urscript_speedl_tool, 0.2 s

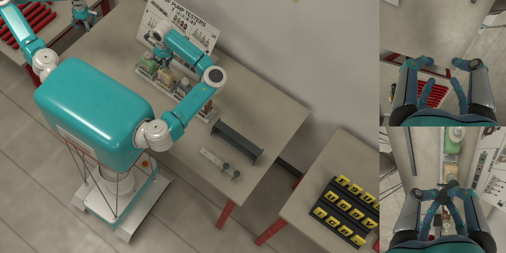R -53 1543 1041, -1 100 0, 99 1 16, 24, tips 0 -19 122, 19 0 122, 0 18 123, -17 0 123. L -416 1519 1215, -1 100 -1, 46 0 -89, 50, tips 0 31 123, 31 0 123, 0 -32 123, -32 0 123. Base. Camera 1796, 4 91 42, 100 -4 0

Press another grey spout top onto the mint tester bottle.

speedl(in_tool([0.235, -0.131, -0.002, 0.00, 0.00, 0.09]), a=5) # right
rq_move(237) # right
set_thumb([0.000, 0.010, -0.005]) # right
set_index([-0.015, 0.000, -0.008]) # right
set_middle([0.000, -0.015, -0.010]) # right
set_ring([0.015, 0.000, -0.012]) # right
speedl(in_tool([0.000, 0.000, 0.000, 0.00, 0.00, 0.00]), a=5) # left
rq_move(154) # left
set_thumb([0.000, 0.000, 0.000]) # left
set_index([0.000, 0.000, 0.000]) # left
set_middle([0.000, 0.000, 0.000]) # left
set_ring([0.000, 0.000, 0.000]) # left
set_base([0.000, 0.000, 0.00])
